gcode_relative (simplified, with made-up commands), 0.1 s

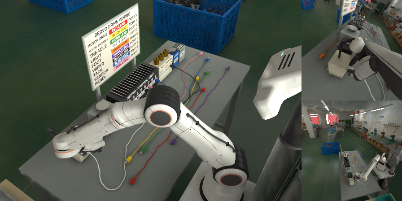R 672 119 75, 27 -1 -96, -5 -100 0, 4, tips 16 48 176, 22 82 179, 9 64 89, -14 61 79, -31 59 72. Base. Camera -10 609 1095, 40 -62 -67, -84 -54 -1

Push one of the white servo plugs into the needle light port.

G91 G1 X-0.9 Y-0.1 Z5.4 A0.0 B0.1 C0.2 S5.0
M100 (thumb) 0.1 -2.1 0.2
M100 (index) -0.1 2.2 0.3
